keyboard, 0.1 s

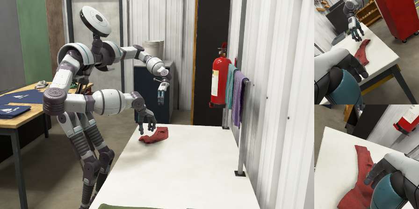R -66 621 1684, 0 100 0, 61 0 79, 61, tips 22 17 153, 30 99 155, 6 99 154. L 37 579 2219, -3 98 -17, 13 17 98, 76, tips 21 -10 153, 30 -106 155, 6 -106 154. Base. Camera 1502, 0 26 97, 100 0 0

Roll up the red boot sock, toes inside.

R> r1
